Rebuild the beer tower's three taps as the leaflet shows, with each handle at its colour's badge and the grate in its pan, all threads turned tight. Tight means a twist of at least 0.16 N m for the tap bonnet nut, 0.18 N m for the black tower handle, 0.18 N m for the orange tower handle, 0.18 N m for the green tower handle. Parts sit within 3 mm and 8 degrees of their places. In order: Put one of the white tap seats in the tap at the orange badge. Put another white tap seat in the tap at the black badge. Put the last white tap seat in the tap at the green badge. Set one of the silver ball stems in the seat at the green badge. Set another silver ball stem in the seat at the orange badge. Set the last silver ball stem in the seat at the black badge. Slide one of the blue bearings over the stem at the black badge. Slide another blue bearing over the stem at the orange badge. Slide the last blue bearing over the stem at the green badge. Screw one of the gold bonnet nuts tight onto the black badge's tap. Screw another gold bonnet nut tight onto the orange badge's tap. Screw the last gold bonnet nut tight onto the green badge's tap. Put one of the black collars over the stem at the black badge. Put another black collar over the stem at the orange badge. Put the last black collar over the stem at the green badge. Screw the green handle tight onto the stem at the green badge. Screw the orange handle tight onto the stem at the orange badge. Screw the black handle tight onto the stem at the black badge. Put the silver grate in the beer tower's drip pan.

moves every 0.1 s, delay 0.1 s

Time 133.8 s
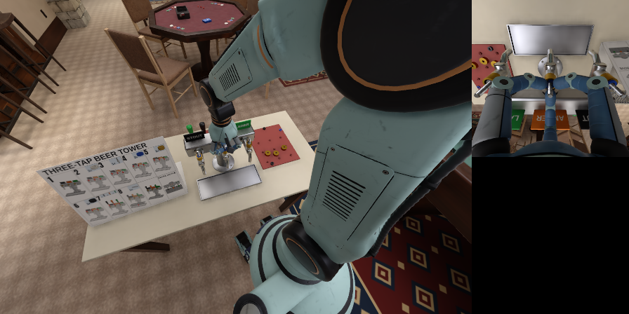C559 R489624333500600500402500522014t500484633i513507633m487508632e530508278

Rm496502500
hold
R500498500
R500488500
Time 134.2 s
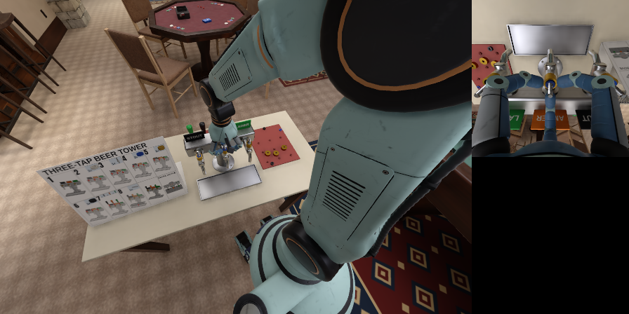C559 R489624333500600500402500522025t500479633i518510633m483510632e530508278

R501477500
R505470504
R512468510
R524477519
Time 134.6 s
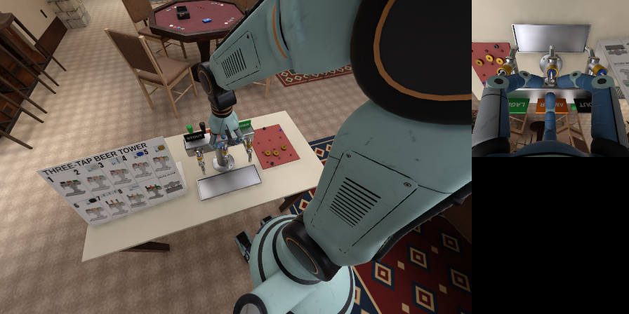C559 R491614334500600500402500522025t500479633i518510633m482510632e533507274

R537487526500500500500
R545497527
R549504526
R550509524
